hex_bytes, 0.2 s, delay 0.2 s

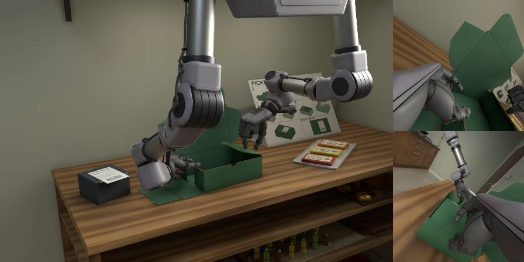R 176 427 1320, -23 96 -14, -82 -27 -51, 24, tips 15 19 124, 23 71 125, 5 44 74, -11 41 66, -27 37 60. L -25 452 1212, 83 22 51, 54 -9 -84, 22, tips 18 -21 124, 23 -72 125, 5 -43 72, -11 -41 65, -27 -38 58. Base. Camera 525, -1 27 96, 100 3 0

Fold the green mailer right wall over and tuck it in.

8057BC8C38387FB801B90800800800803813806800800800800800800800800800800800800800800800BE5800800800800800800800800800800800800800800800800800800
